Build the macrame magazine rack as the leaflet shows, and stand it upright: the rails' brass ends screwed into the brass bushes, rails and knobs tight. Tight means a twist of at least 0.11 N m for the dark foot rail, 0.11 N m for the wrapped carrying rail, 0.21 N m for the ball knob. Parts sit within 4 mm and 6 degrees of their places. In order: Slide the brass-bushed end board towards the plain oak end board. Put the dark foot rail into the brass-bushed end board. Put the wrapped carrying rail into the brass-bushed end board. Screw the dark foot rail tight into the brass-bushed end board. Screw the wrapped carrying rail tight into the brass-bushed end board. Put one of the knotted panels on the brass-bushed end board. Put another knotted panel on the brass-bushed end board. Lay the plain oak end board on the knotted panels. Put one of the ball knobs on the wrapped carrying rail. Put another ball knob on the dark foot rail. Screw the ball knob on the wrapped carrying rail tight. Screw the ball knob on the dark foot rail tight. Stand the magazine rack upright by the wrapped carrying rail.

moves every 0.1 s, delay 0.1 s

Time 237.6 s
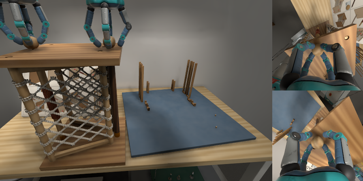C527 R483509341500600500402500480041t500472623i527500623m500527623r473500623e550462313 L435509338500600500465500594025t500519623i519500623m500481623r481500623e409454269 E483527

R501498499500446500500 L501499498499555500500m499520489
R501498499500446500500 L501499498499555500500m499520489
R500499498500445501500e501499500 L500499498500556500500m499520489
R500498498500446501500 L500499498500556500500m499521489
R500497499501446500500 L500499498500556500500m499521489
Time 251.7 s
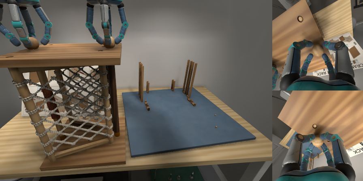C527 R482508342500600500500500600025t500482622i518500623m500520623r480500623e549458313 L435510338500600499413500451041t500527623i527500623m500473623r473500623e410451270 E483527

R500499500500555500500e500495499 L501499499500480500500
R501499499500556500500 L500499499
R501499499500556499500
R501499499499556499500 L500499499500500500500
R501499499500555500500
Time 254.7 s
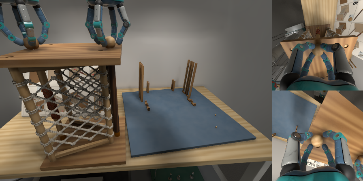C527 R482508342500600500401500512041t500473623i527500623m500527623r473500623e549461313 L435510338500600499438500578025t500519623i518500622m500481623r480500623e409454270 E483527

R501498499500446500500 L502499498500556499500
R500498499500446500500 L502499498500556499500
R500498498500446501500 L502499498500556500500
R501498498500446501500 L502499498500556500500
R502499499501446500500 L502500498500556500500
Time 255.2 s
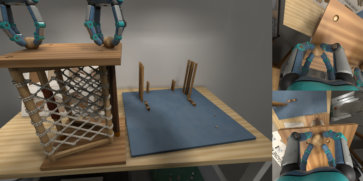C527 R482508342500600500437500422041t500473623i527500623m500527623r473500623e549461313 L435510338500600500536501593025t500519623i518500622m500481623r480500623e409456270 E483527

R501499499501446500500e500501500 L501500497500556500500
R500498498500445501500 L501500497499556500500
R500498498500445501500 L501500498499556500500
R501499498500446500500e499500500 L501500497499556500500
R500498498500446500500 L501500497500556500500
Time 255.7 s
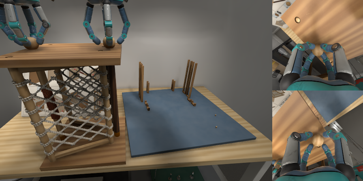C527 R482508342500600500533500406041t500473623i527500623m500527623r473500623e549462313 L435510338500600500599501516025t500519623i518500622m500481623r480500623e408457270 E483527

R500497499500450501500 L501500497500556500500
R501498499500469501500 L500500497499556500500
R501498499501488500500 L500500498499556500500
L500500498499556500500
R500499498500500500500 L500500498500556500500
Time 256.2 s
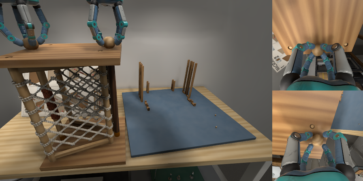C527 R482508342500600500586500448041t500473623i527500623m500527623r473500623e549463313 L435510338500600499563500422025t500519623i518500622m500481623r480500623e408459270 E483527

R500499499 L500500498500556500500
L500500498500552500500
R500498499 L500500498500533500500
hold
hold
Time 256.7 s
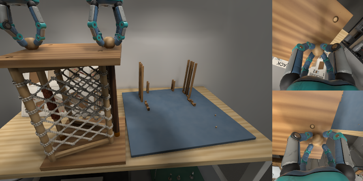C527 R482508342500600500586500448041t500473623i527500623m500527623r473500623e549463313 L435510338500600500478500402025t500519623i518500622m500481623r480500623e408460270 E483527

L500500499499500500500
hold
hold
R500499500t500504500i495500500m500496500r505500500 L500500498500498500500t500489495i485500493m499516493r516500493
R500499501t500505500i494500500m500495500r506500500 L500500498500496500500t500496498i495500498m500506498r506500498
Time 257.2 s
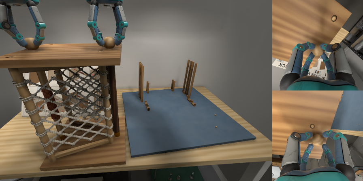C527 R482508342500600500586500448041t500473623i527500623m500527623r473500623e549463313 L435510338500600499476499403025t500519623i518500622m500481623r480500623e408460270 E483527

Rt500505500i494500500m500495500 L500500498500491500500t500501500i501500500m500499500r499500500
Rt500505500i494500500m500495500r506500500 L500500498500485500500t500502500i502500500m500498500r498500500
R500498499t500505500i494500500m500495500r506500500 L500500499500469500500t500503500i503500500m500497500r497500500
Rt500505500i494500500m500499500r501500500 L500500499500453500500t500504500i504500500m500497500r497500500
Rt500503498i494500497m500494497r507500497 L500498499500447500500t500506500i507500500m500495499r495500500
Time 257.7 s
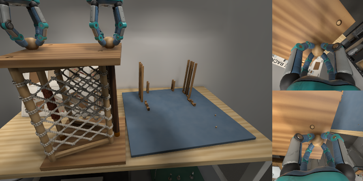C527 R482508342500600500586500448029t500480624i521500624m500522624r479500624e548463313 L435510337500600499503499400031t500521623i521500623m500477624r477500623e408460270 E483527

Rt500508495i486500492m500485493r516500492 L500498499500446500500r497500500
Rt500510495i484500491m500482492r518500491 L500498499500445501500i504500500e502495500
R500499499500504500500m500484493 L500498499500445501500m500499500
R500498499500523500500i485500493e499498500 L501498499500445500500
R500498499500544500500 L500498499501446500500
